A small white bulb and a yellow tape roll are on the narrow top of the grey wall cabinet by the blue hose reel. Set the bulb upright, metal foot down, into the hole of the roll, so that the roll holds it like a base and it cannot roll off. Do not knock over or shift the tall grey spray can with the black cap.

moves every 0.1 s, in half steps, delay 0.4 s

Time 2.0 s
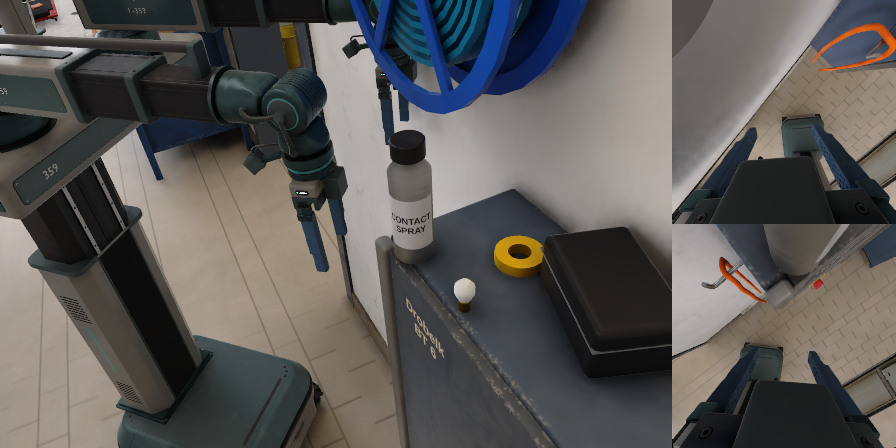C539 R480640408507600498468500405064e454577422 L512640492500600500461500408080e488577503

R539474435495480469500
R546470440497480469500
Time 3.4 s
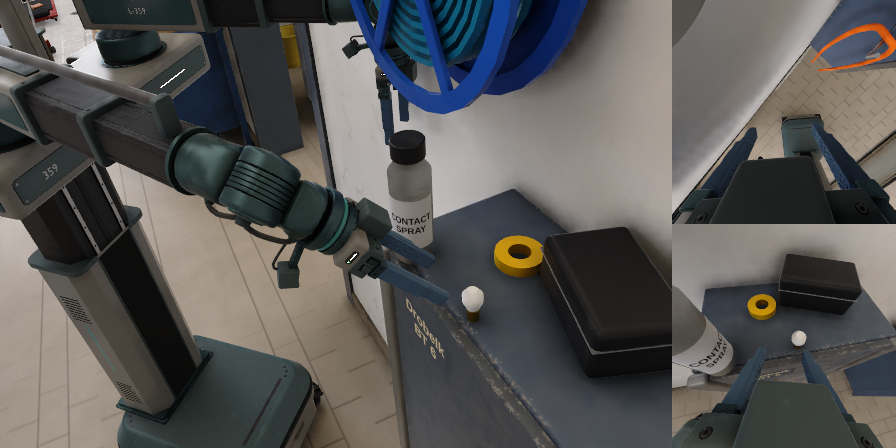C539 R514622371570571509512500401052e451577383 L512640492500600500461500408080e488577503

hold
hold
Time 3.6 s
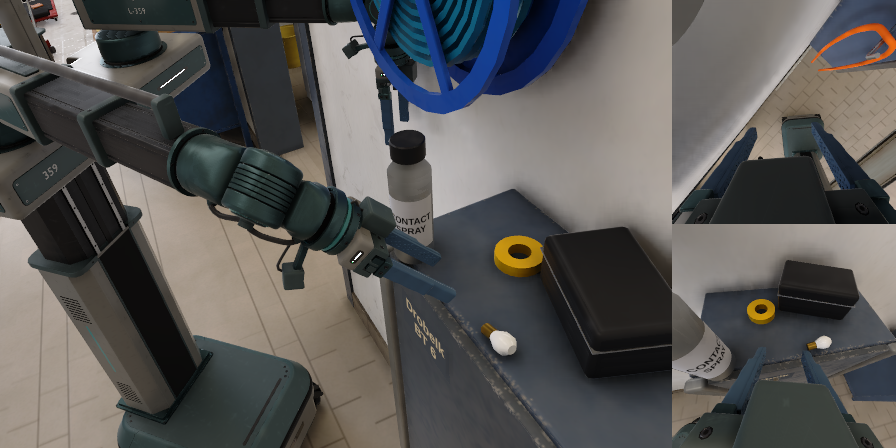C539 R515621371571569509513500401052e452577382 L512640492500600500461500408080e488577503

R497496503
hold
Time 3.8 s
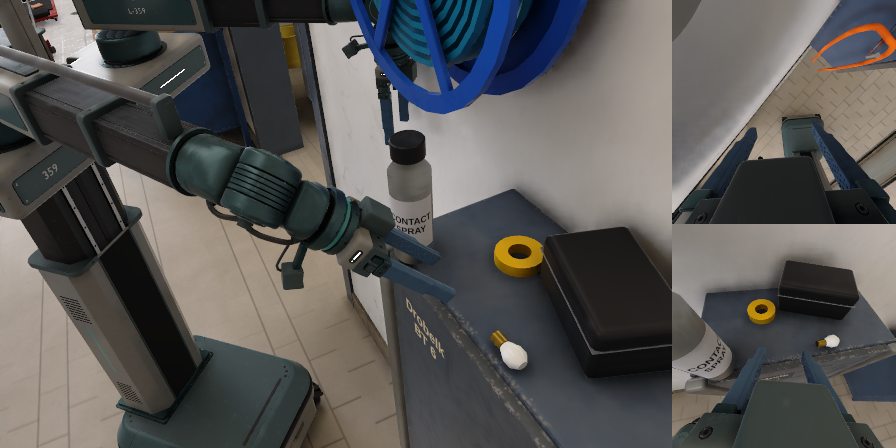C539 R515621371572569509513500401052e451577382 L512640492500600500461500408080e488577503

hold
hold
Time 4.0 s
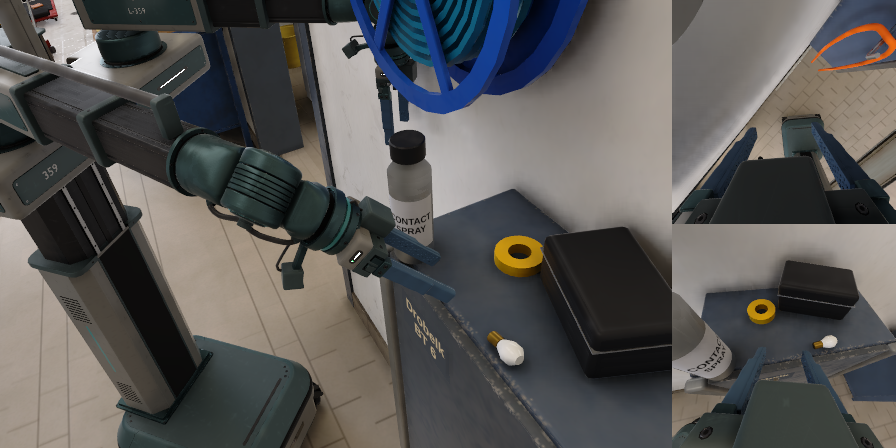C539 R515621371572569509513500401052e451577382 L512640492500600500461500408080e488577503

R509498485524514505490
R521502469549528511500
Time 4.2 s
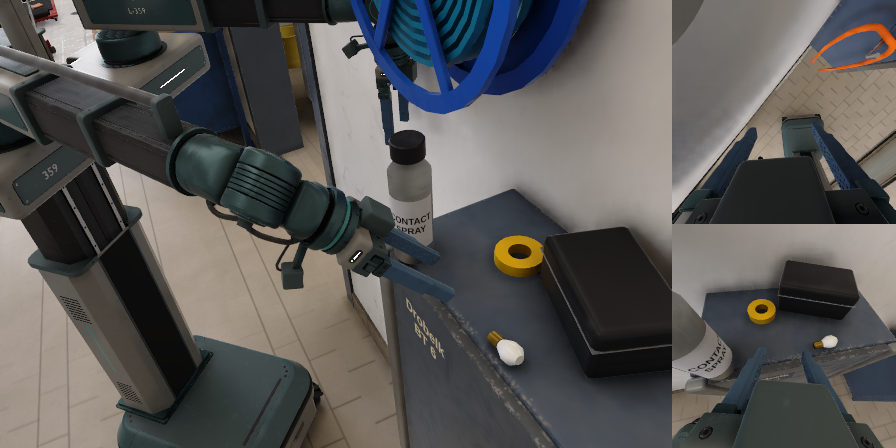C539 R515621371572569509513500401052e451577383 L512640492500600500461500408080e488577503

R529506457560536517500
R529506452562540521500
R529504452561542525500
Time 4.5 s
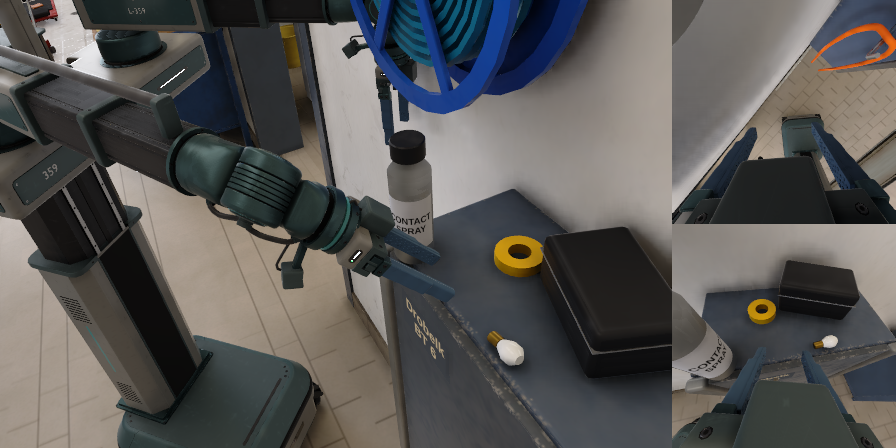C539 R515621371572569509513500401052e451577383 L512640492500600500461500408080e488577503

R528504455560542528500
R526504456555542530500
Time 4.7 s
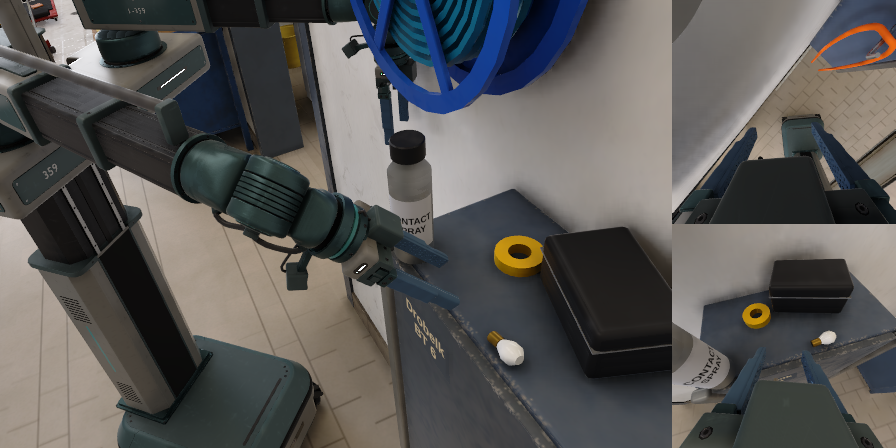C539 R517621368570570514502518402052e455577376 L512640492500600500461500408080e488577503

R525504458550540530500
R523502464543536527500
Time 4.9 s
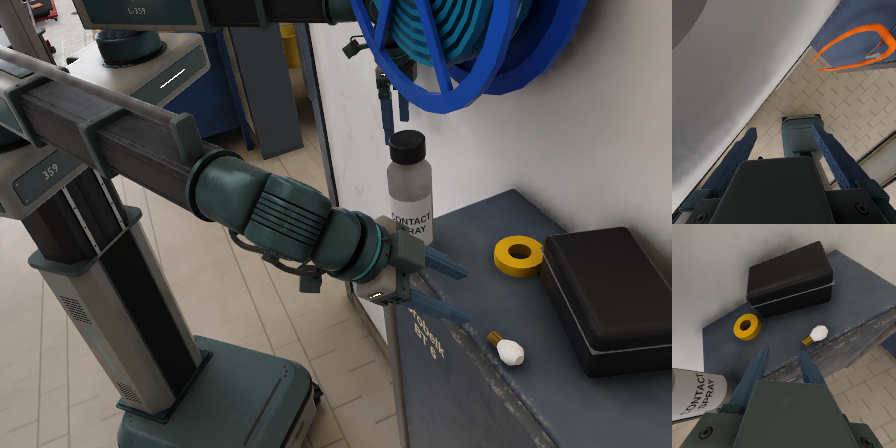C539 R521623363567572520485539409042e461577368 L512640492500600500461500408080e488577503

R518500472533528525500
R509498485519516513500
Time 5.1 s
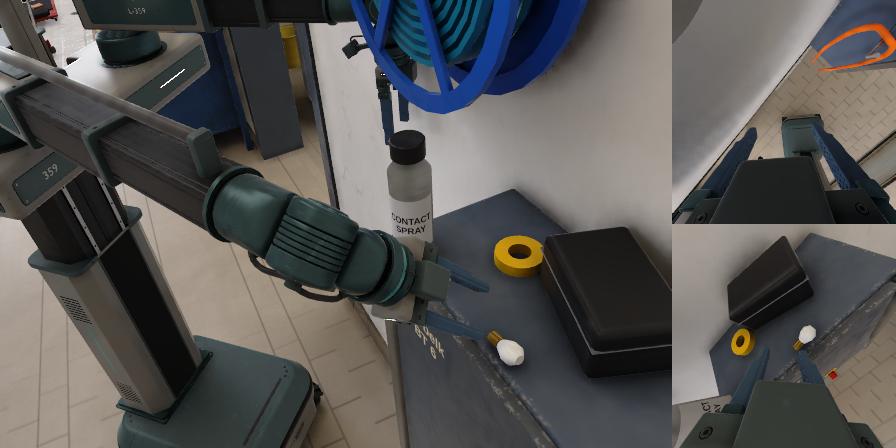C539 R524623357563573527466556425042e467577359 L512640492500600500461500408080e488577503

R501496497506506504500
hold
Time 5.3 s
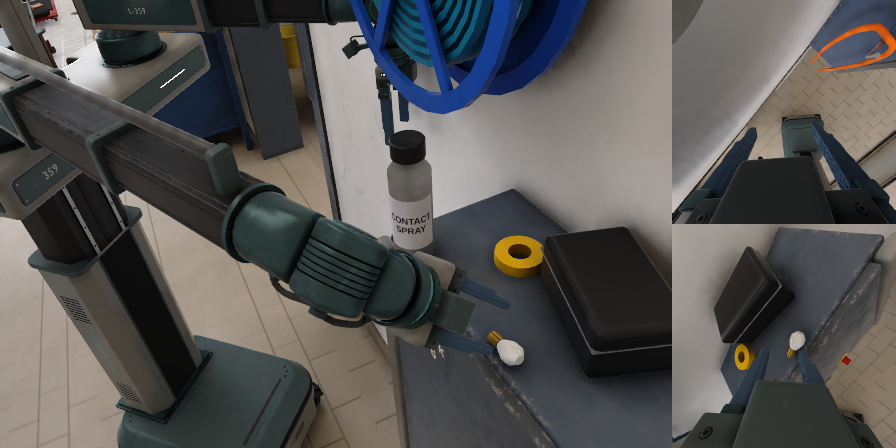C539 R527624352559575532449564443042e473577351 L512640492500600500461500408080e488577503

hold
hold
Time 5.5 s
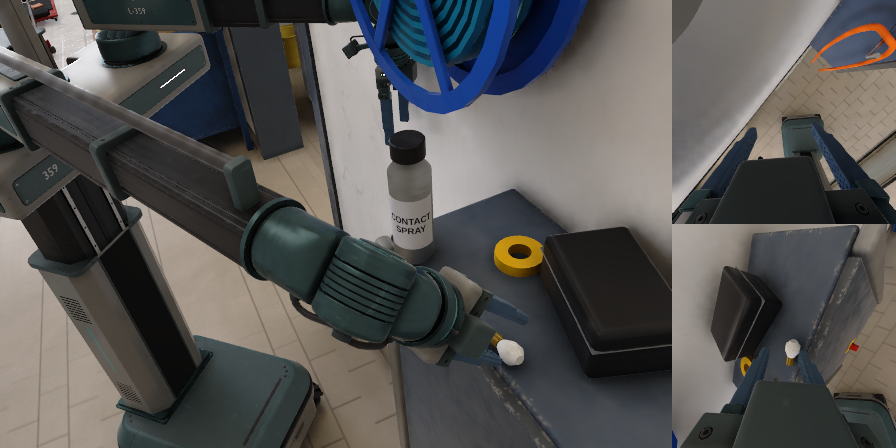C539 R530625349555576535437565458042e477577345 L512640492500600500461500408080e488577503

R500496500
R498496501500500500492
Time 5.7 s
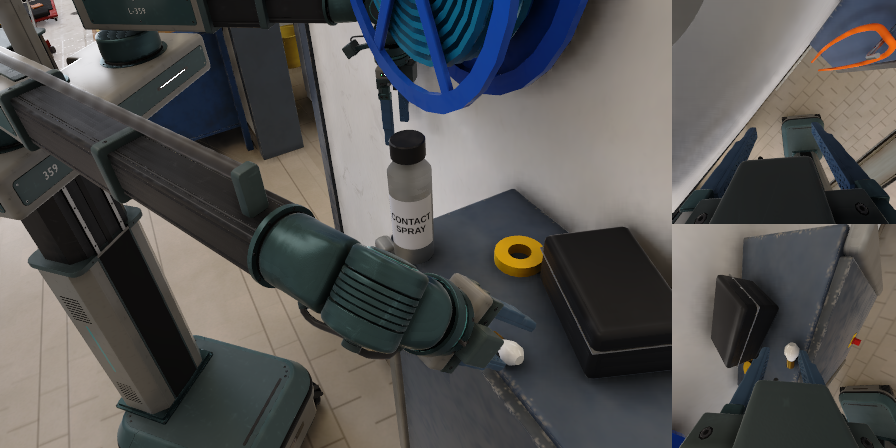C539 R530625348555576536435565462042e478577344 L512640492500600500461500408080e488577503

hold
hold
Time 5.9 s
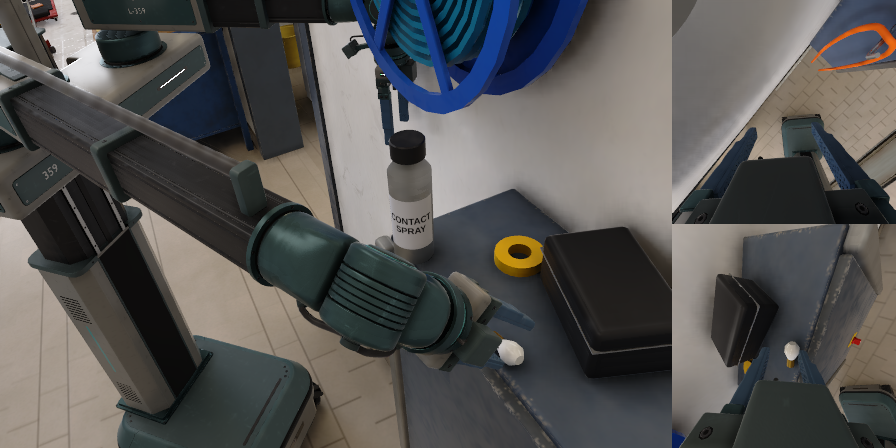C539 R530625348555576536435565462042e478577344 L512640492500600500461500408080e488577503

hold
hold
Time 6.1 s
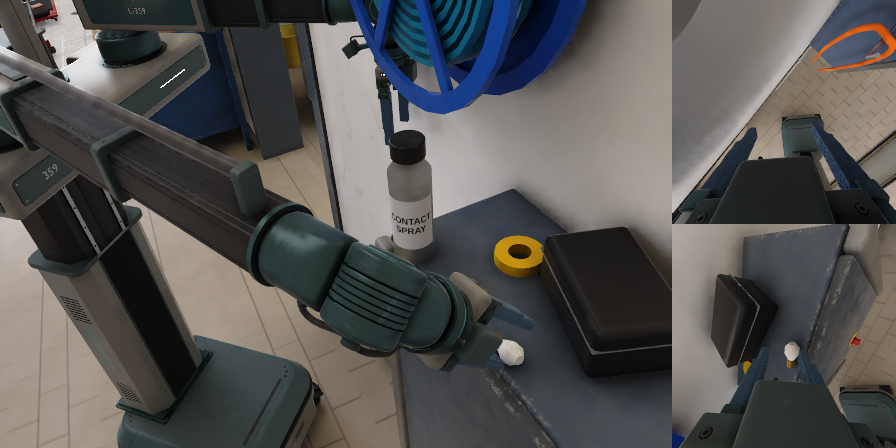C539 R530625348555576536435565462042e478577344 L512640492500600500461500408080e488577503

hold
R500502504497500503500
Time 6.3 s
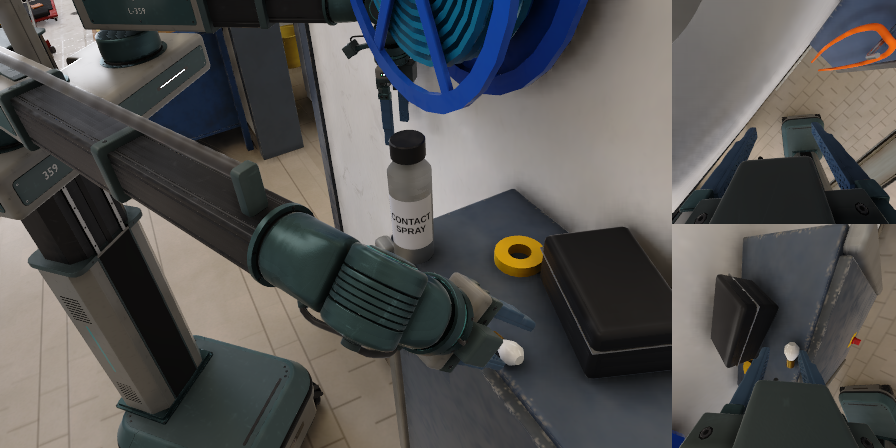C539 R530625348555576536435565462042e478577344 L512640492500600500461500408080e488577503

R503512507491498510500
R506518508489498514500
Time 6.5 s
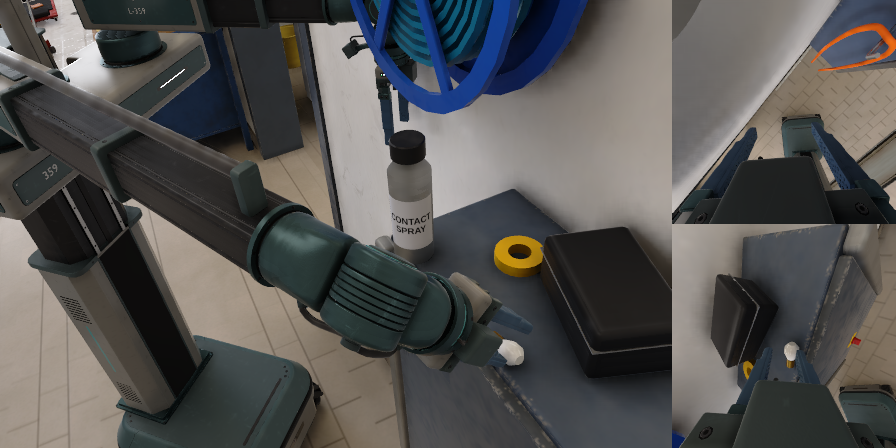C539 R530625348555576536435565462034e478577344 L512640492500600500461500408080e488577503

R505518507489500516500
R502514505490500513500
R502510505493500510500
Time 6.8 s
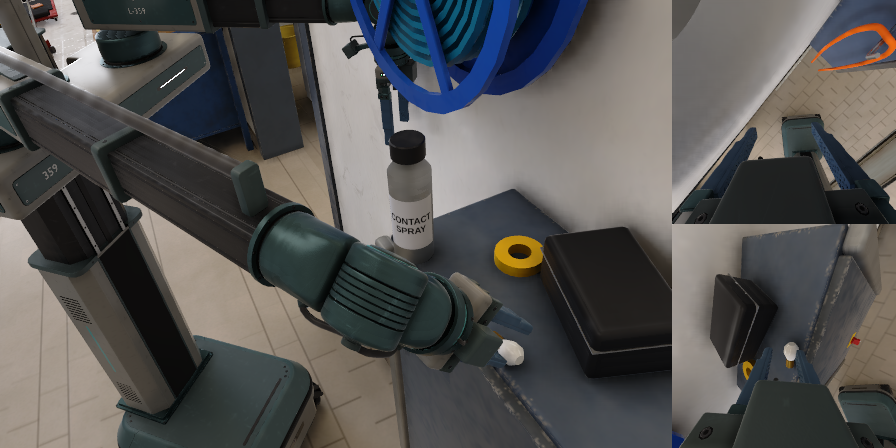C539 R530626348554577535434564461034e479577345 L512640492500600500461500408080e488577503

R502506505495500509488
R502504504496500506500
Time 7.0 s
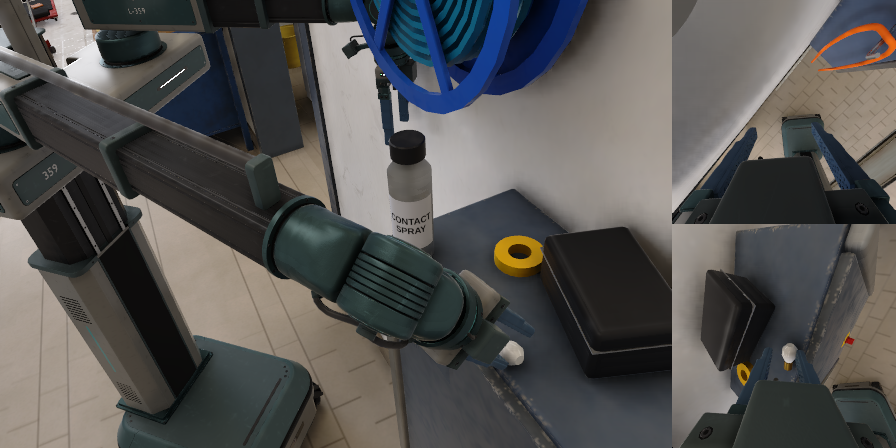C539 R531628349549581532431559458034e482577347 L512640492500600500461500408080e488577503

R502504504
R502502504501500502500
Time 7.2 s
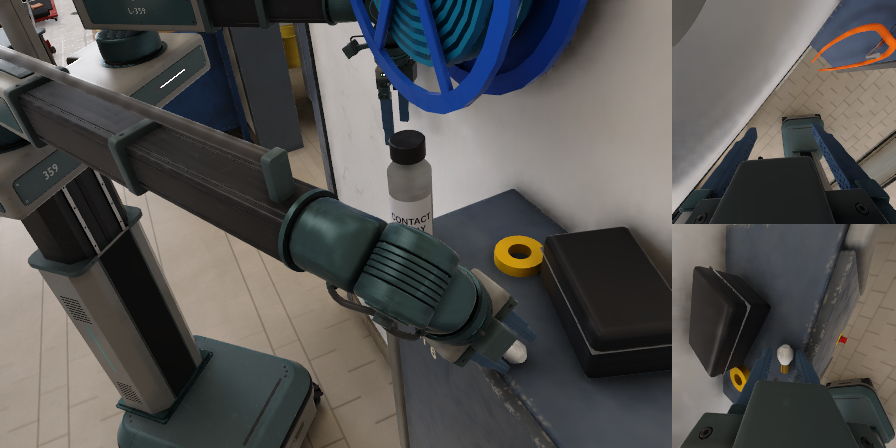C539 R531630349545584530428554456034e485577348 L512640492500600500461500408080e488577503

R502502504
hold
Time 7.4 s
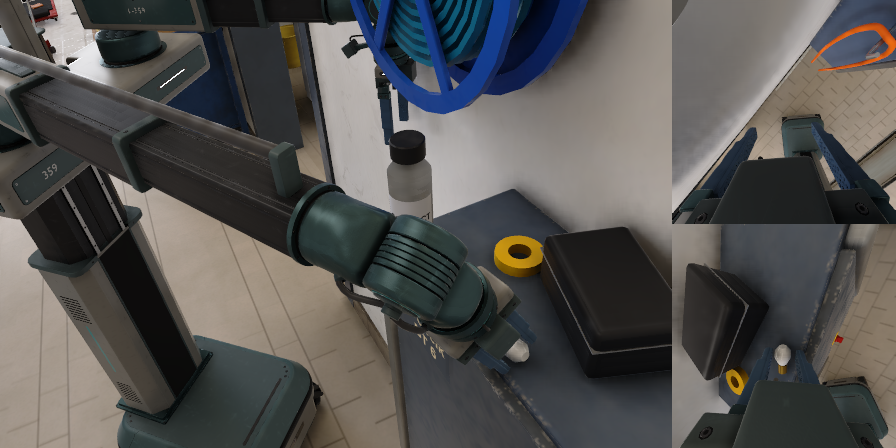C539 R532631350543586528427551455033e487577349 L511640492500600500461500408080e488577503

R507498506502500499496
hold
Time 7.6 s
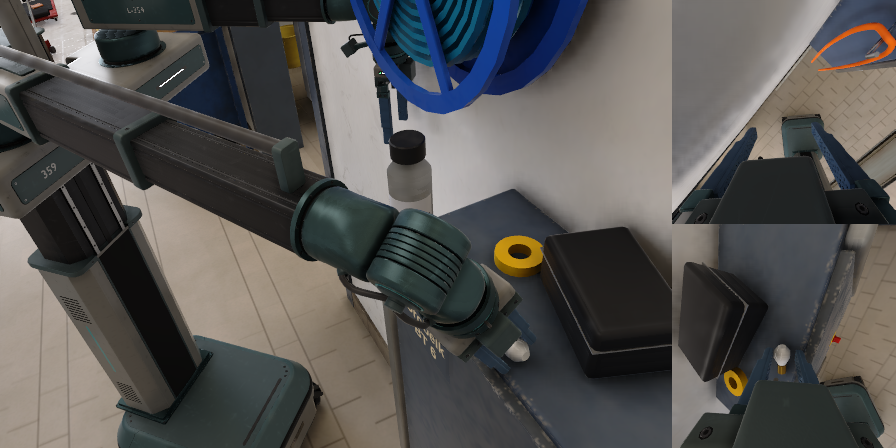C539 R531631350542587526426549454032e487577350 L511640492500600500461500408080e488577503

hold
R502488505508500492500
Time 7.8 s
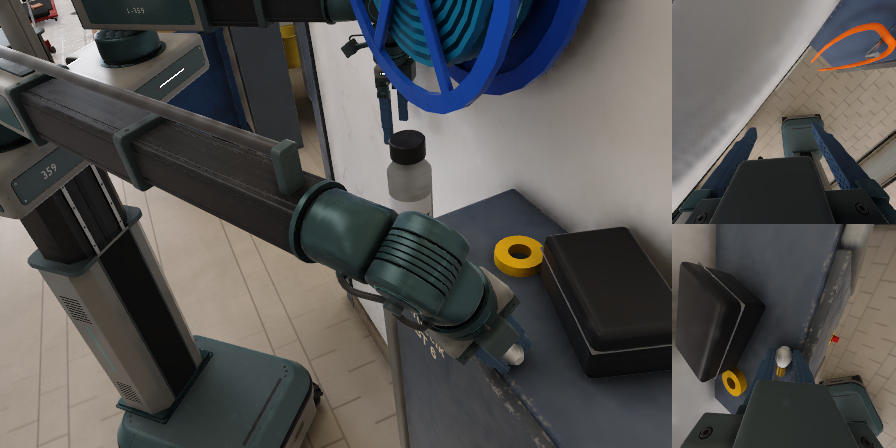C539 R531632349541587526426549454024e487577350 L511640492500600500461500408080e488577503

R499476503512498484500
R491464495514500478500
R485454496513498475500 L495494502
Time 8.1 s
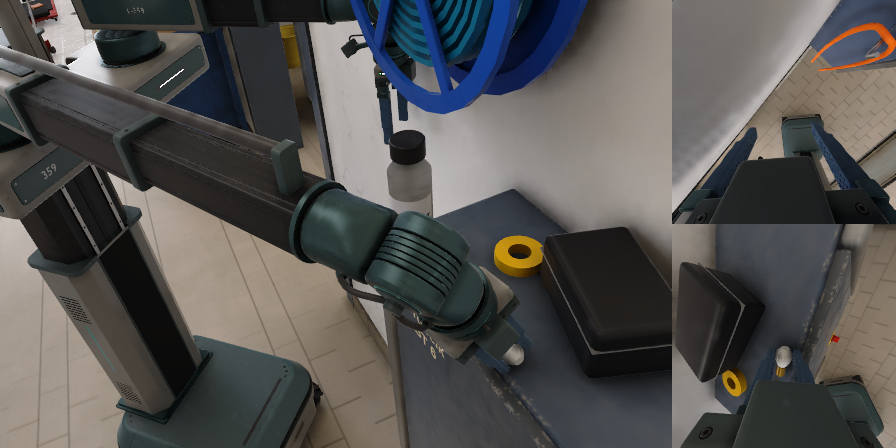C539 R531632349541587526426549455024e487577350 L511640492500600500461500408080e488577503

R489450509508490468500
R498446525498480461500
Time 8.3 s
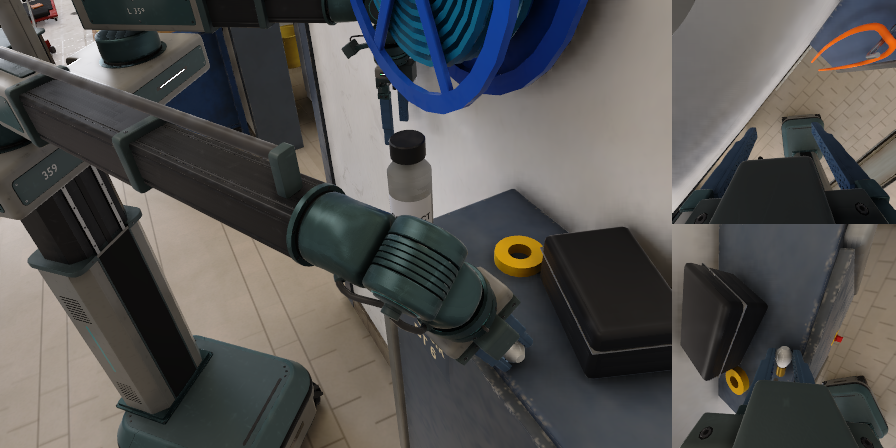C539 R532631350544585529427553456024e486577349 L512640492500600500461500408080e488577503

R508444538489472455500
R512442547481466452500
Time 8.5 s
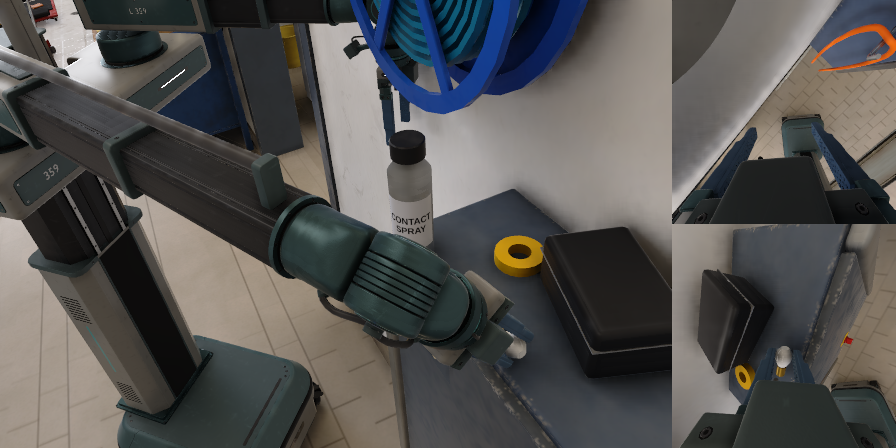C539 R531627349551579534433561459024e482577346 L512640492500600500461500408080e488577503

R516442556472464447500
R517440564466464443500
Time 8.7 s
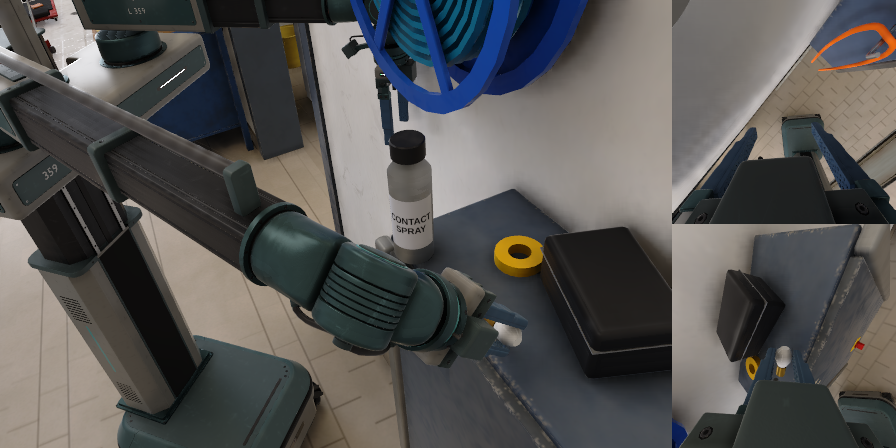C539 R530622350559571538443570457024e477577345 L511640492500600500461500408080e488577503

R519440568459466442500
R522442569454468441500
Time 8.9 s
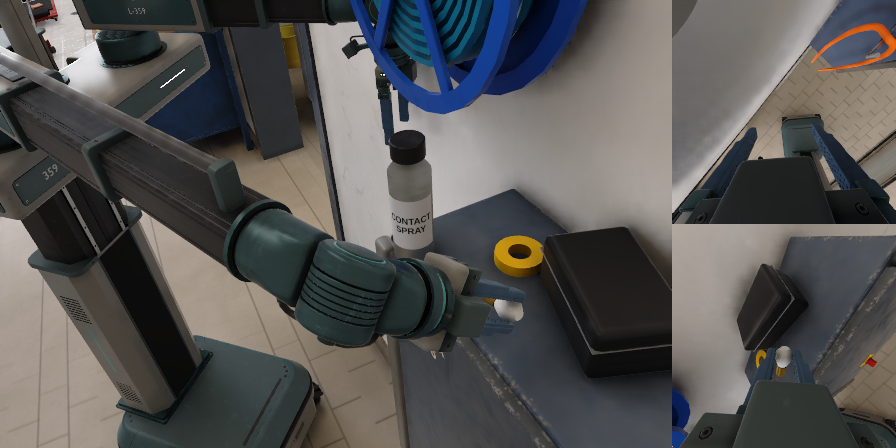C539 R531617354566562542462576447024e473577346 L512640492500600500461500408080e488577503

R522444569453470442500
R522444569453474442500
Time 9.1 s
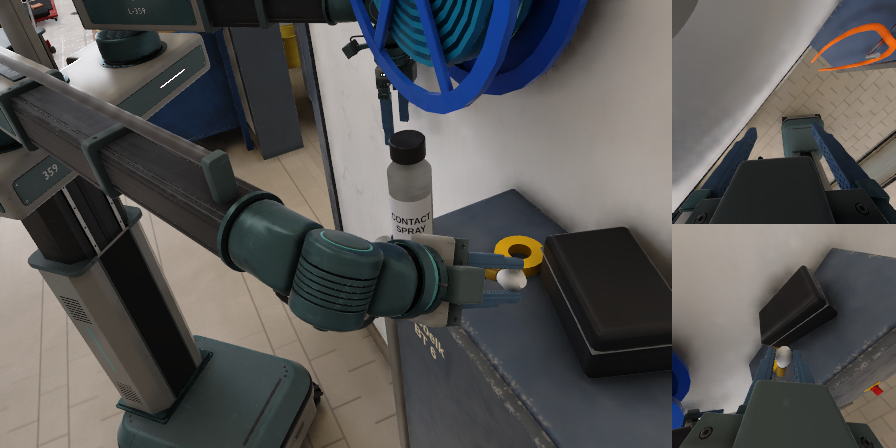C539 R533611361572553545486574435024e471577350 L512640492500600500461500408080e488577503

R520448565454480446500
R518452560454484450500
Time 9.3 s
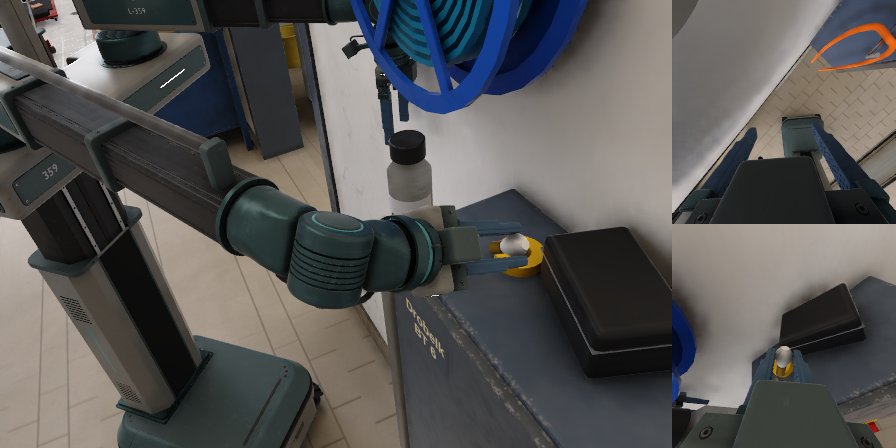C539 R536605368577544546510563423024e470577355 L512640492500600500461500408080e488577503

R516458552459486457500
R512466543467490464500
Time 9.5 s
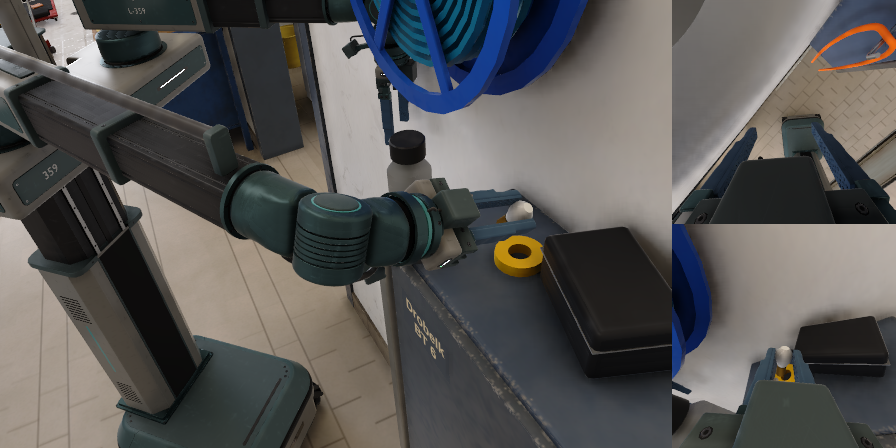C539 R538600375580535548531544416024e469577361 L512640492500600500461500408080e488577503

R506478524480496478500
R500488509
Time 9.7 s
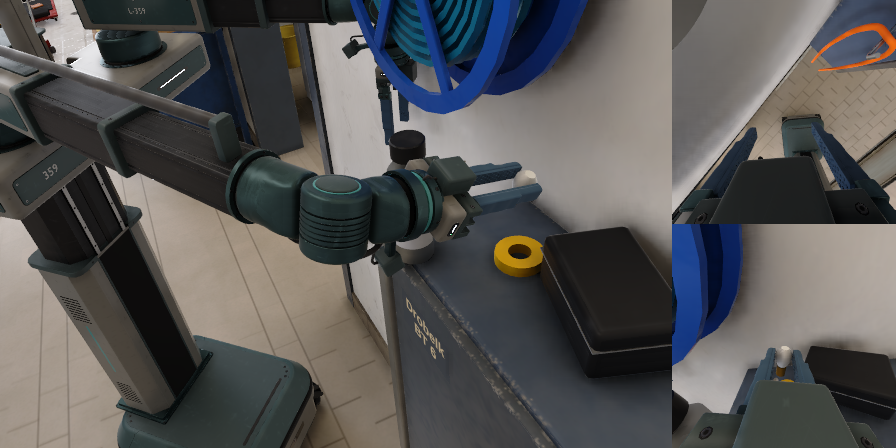C539 R541595382583527548544522413024e470577367 L512640492500600500461500408080e488577503

hold
hold
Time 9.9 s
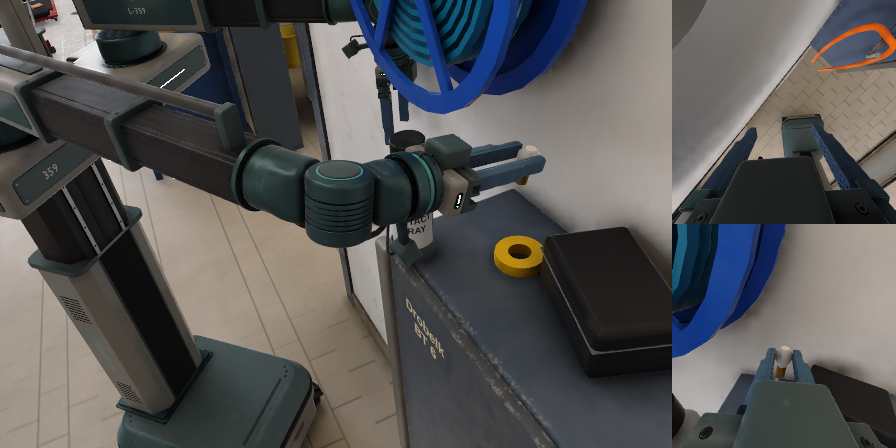C539 R543591388585521549550502413024e470577372 L512640492500600500461500408080e488577503

hold
hold
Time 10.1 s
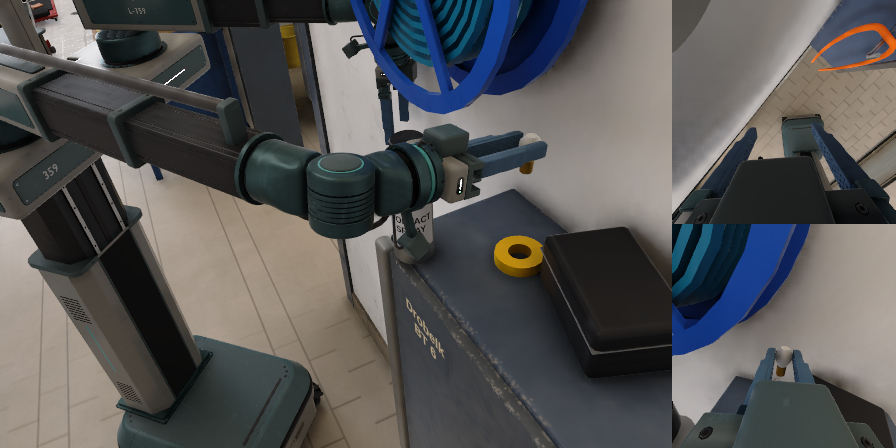C539 R543589390585519549550493414024e470577375 L512640492500600500461500408080e488577503

R496500502 L498500501
R498510501e502514499 L498510501e502514499
R498524501e504528498 L498524501e500528500
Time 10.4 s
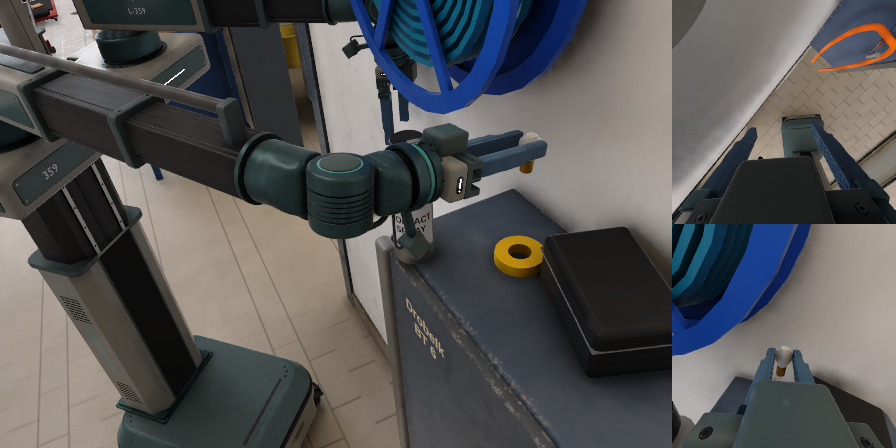C539 R543589389585519549550494414024e470577375 L512640492500600500461500408080e488577503

R499538503e504538498 L498538501e500538500
R499548503e504544498 L498550501e500544500
R496554502e504544498 L498556501e500544500
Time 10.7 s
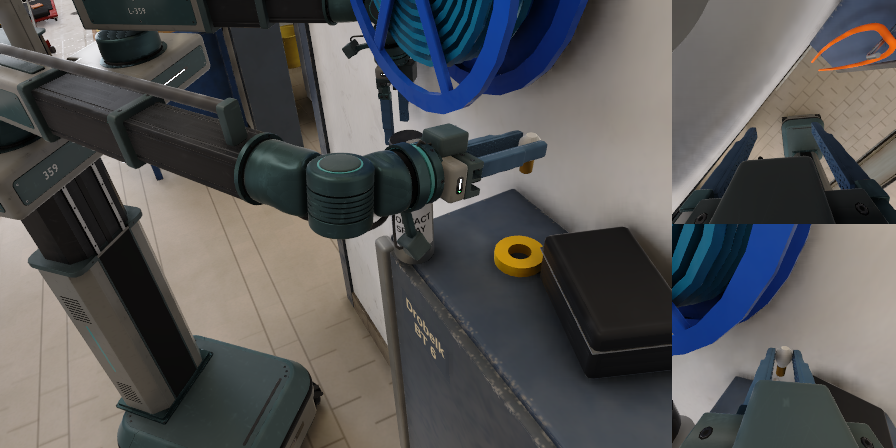C539 R543590390585519549550494414024e470577375 L512640492500600500461500408080e488577503

R496550502e502544499 L498554501e500544500
R498542501e502544499 L496552502e500544500
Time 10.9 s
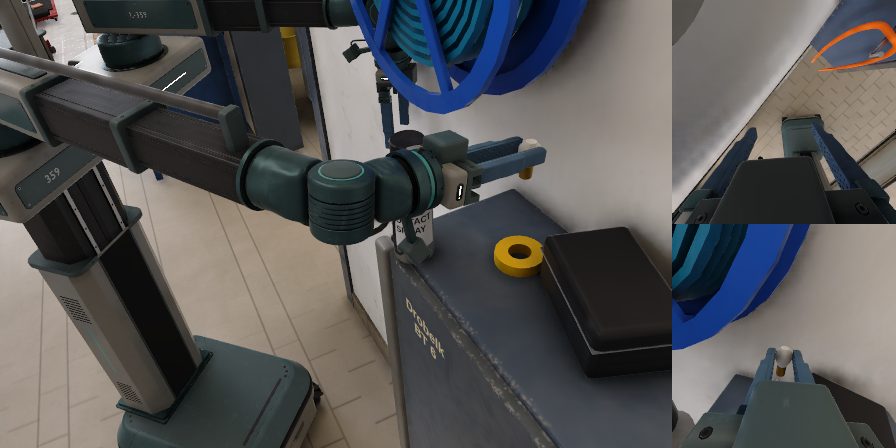C539 R543592389585519549550494414024e470580375 L512643492500600500461500408080e488580503

R499544503e504544498 L497554503e500544500
R498544501e502544499 L499552503e502544499
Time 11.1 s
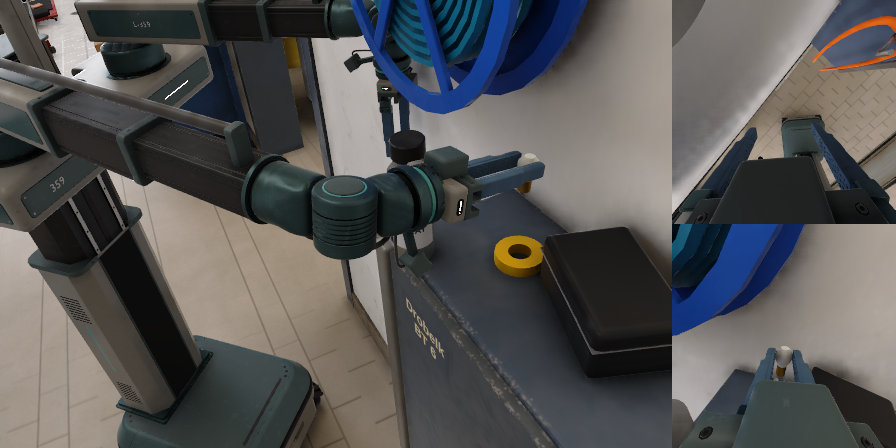C539 R543598390585520549550494414024e471585375 L512648492500600500461500408080e488585503

R496544502e502544499 L498554501e502544499
R496544502e502544499 L498552501e502544499
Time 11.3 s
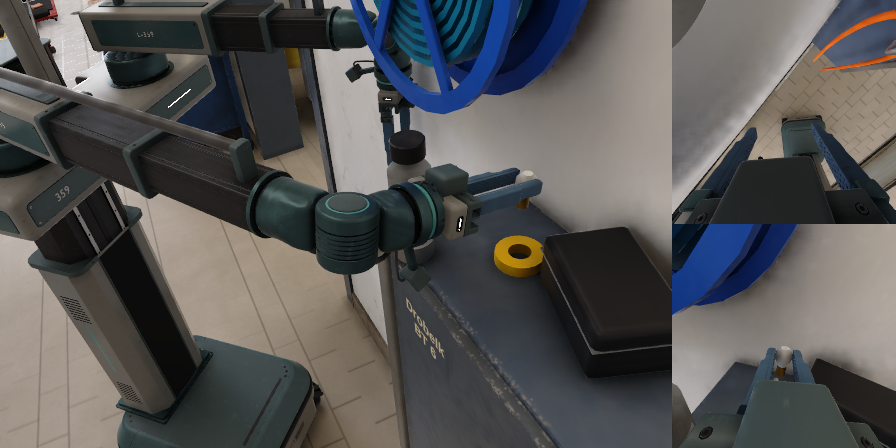C539 R543604389585521548550494414024e470590375 L512653492500600500461500408080e488590503

R498536501e501544497 L498546501e502544499
R499524503e501536497 L498532501e502536499
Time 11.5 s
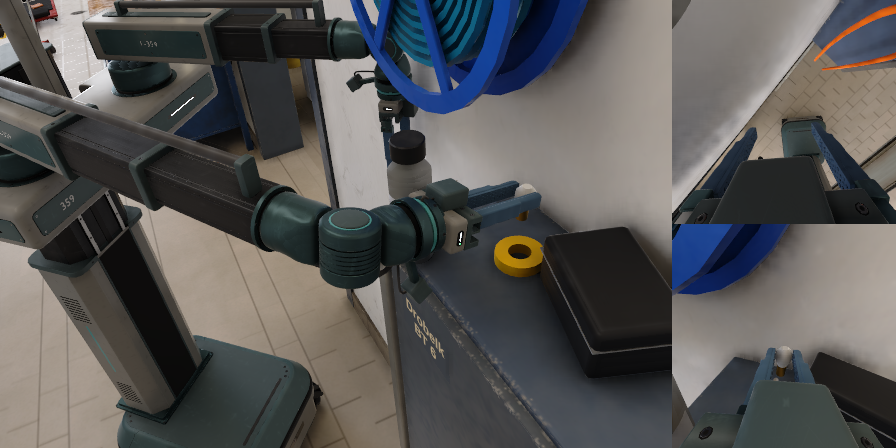C539 R543609389585521548550494414024e471595375 L512658492500600500461500408080e488595503

Re501518497 L498514501e502518499
Le502502499
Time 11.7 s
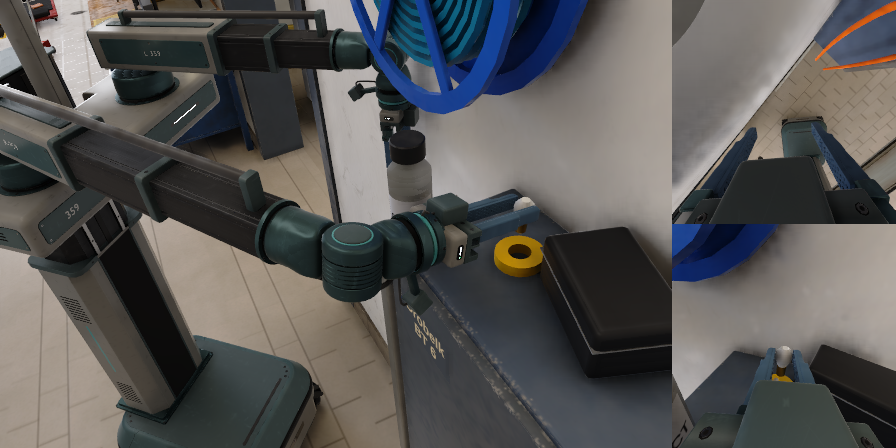C539 R543614389585521548550494414024e470600375 L512663492500600500461500408080e488600503

hold
R498496501
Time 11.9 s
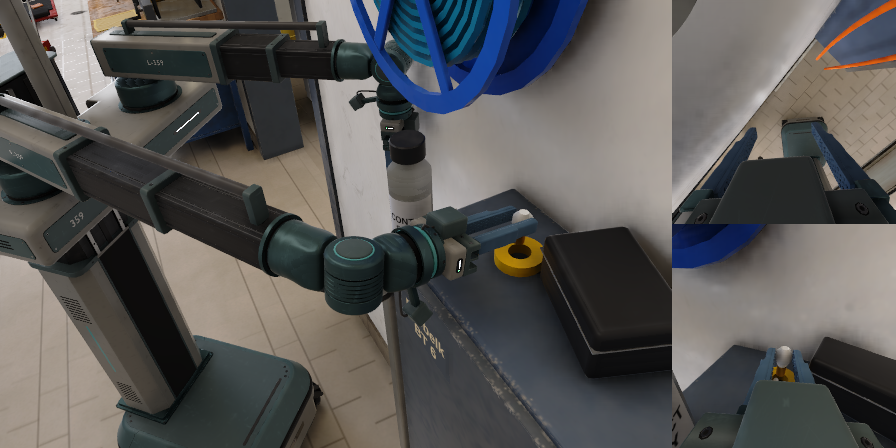C539 R543618389585520548550494414024e470605375 L512668492500600500461500408080e488605503

hold
hold
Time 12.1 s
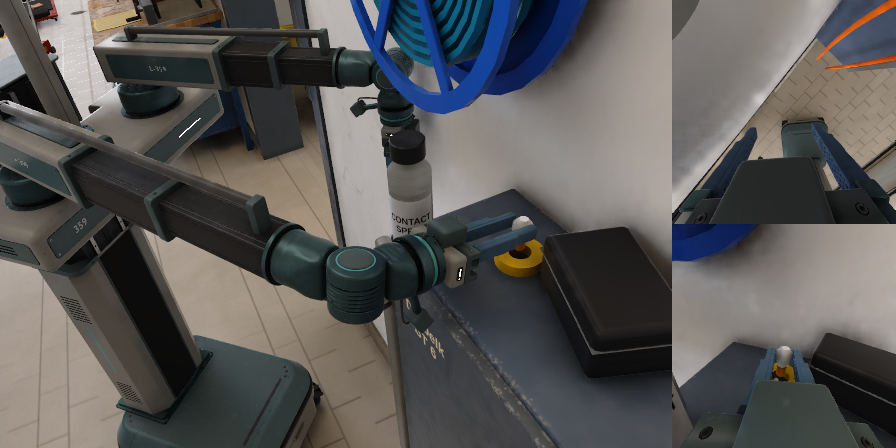C539 R543620390585519549550494414024e470607375 L512670492500600500461500408080e488607503

R495498498
R495502493499498503500
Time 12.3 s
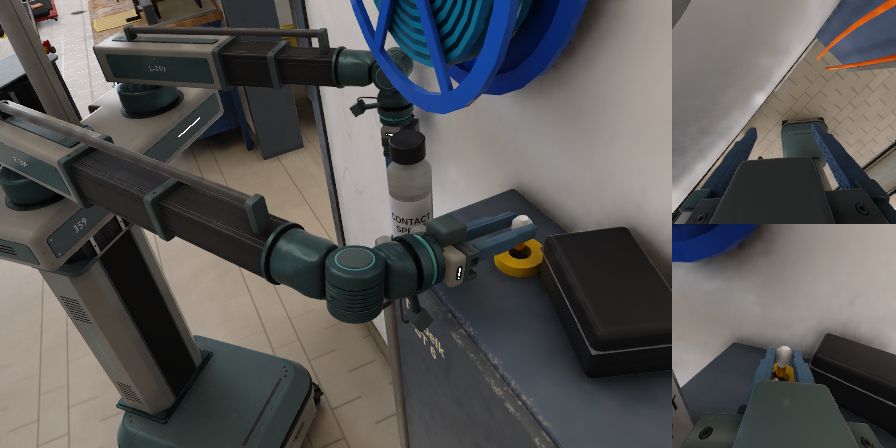C539 R543620390585519549550494414024e470607375 L512670492500600500461500408080e488607503

R497510497498498505500
R501516502495500509500
R502518504495500509500
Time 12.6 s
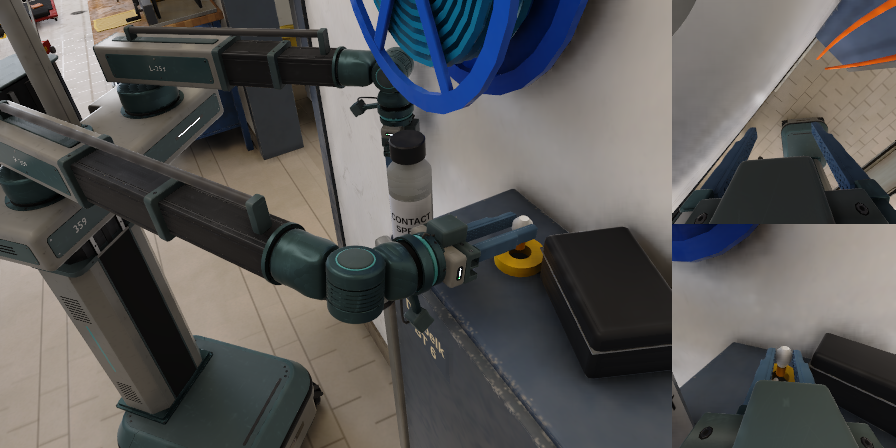C539 R543620390585519549550494414024e470607375 L512670492500600500461500408080e488607503

R500516504495500509500
R499512503496500506500
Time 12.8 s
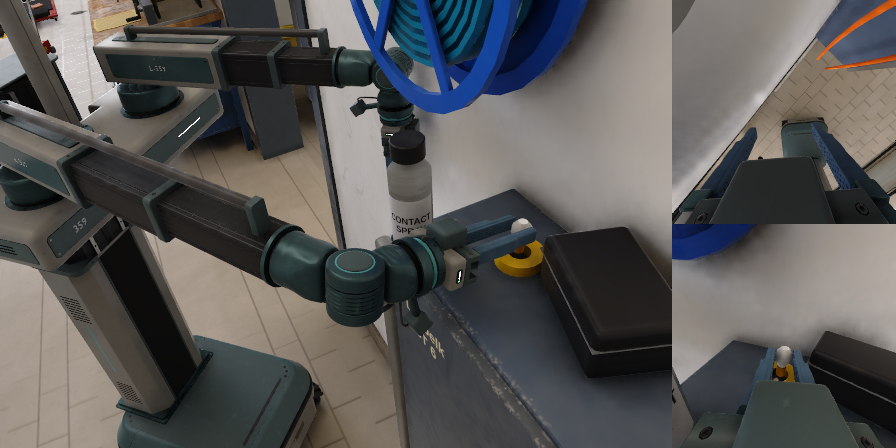C539 R543621388585520549551494414024e470607374 L512670492500600500461500408080e488607503

R499506503497500503500
R498502501
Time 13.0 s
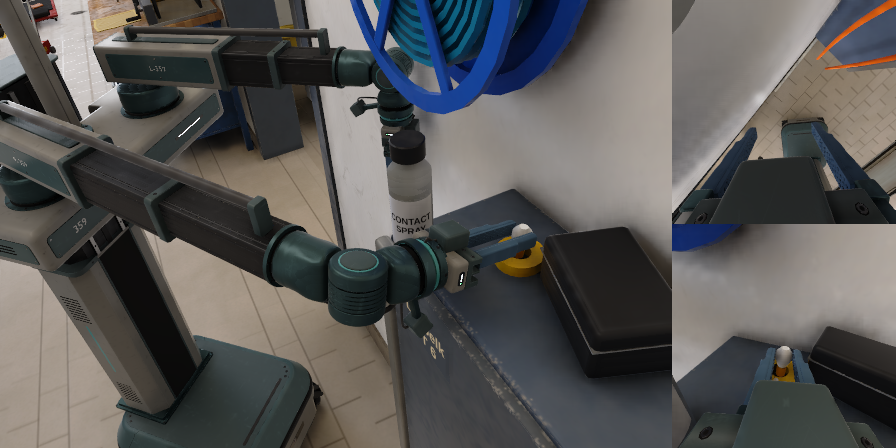C539 R543623389584524549551494414024e471607374 L512670492500600500461500408080e488607503

R498502501499500503500
hold
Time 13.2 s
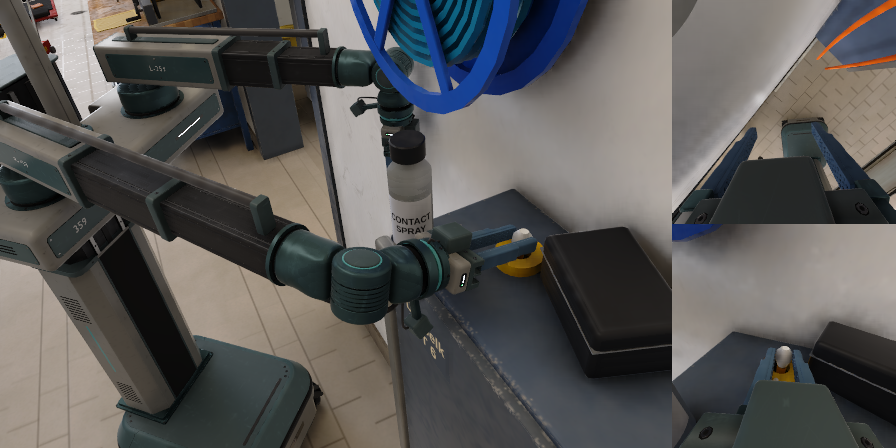C539 R543625389583527548551495414024e472607375 L512670492500600500461500408080e488607503

hold
R500502500498500501510
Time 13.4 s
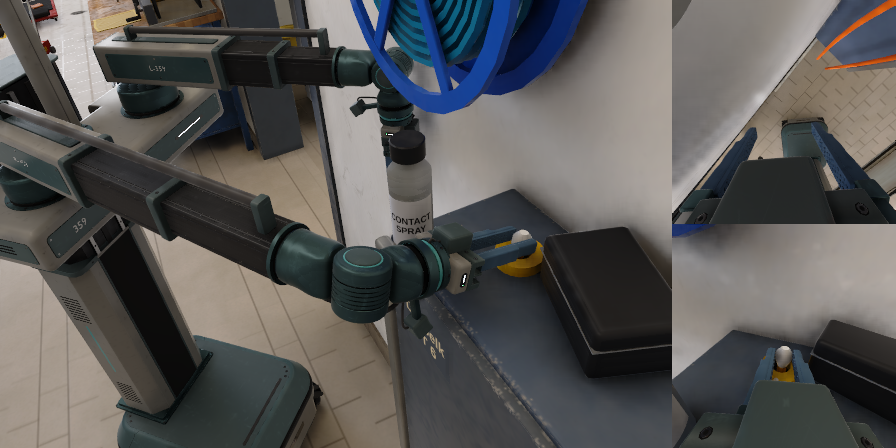C539 R543625389583528548551494414024e472607375 L511670492500600500461500408080e488607503

R500502500498500501508
hold
hold
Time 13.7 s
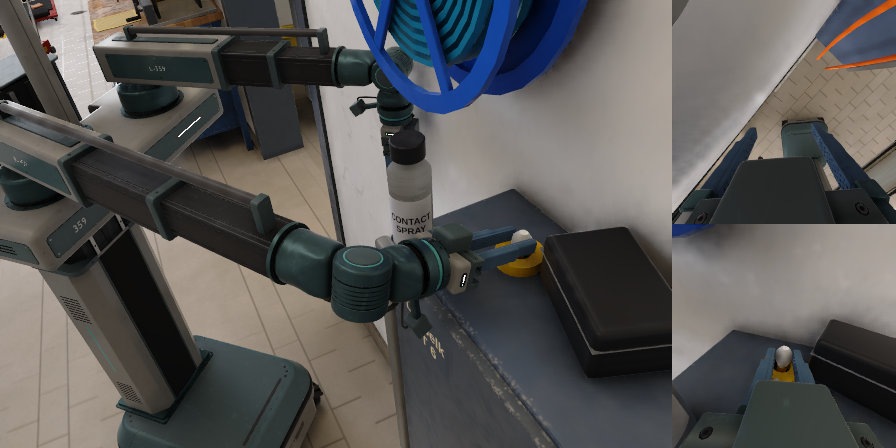C539 R543625389583528548551495414024e472607375 L512670492500600500461500408080e488607503

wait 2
R488490499501500497500
R479480492504500494500
